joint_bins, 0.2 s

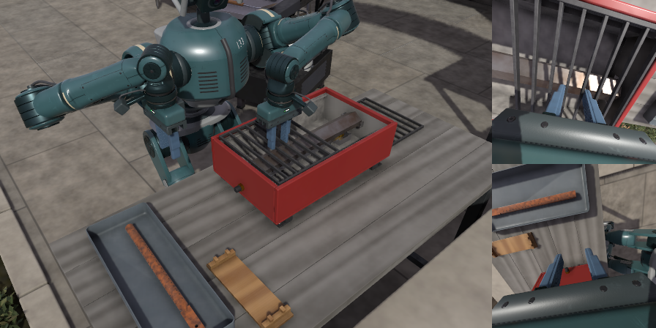R joints 123 71 -92 117 -66 110 -40, 343 -314 223, 1 1 -100, -100 1 0, 42. L joints 117 7 -102 88 -61 84 -104, 409 -40 155, -3 0 -100, 0 -100 0, 33. Torso joints 278. Base. Camera 1074 -653 799, -62 47 -62, 62 79 -2

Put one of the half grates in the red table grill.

128 128 128 128 128 128 128 97 128 128 127 131 125 124 131 0 128 128 128 128
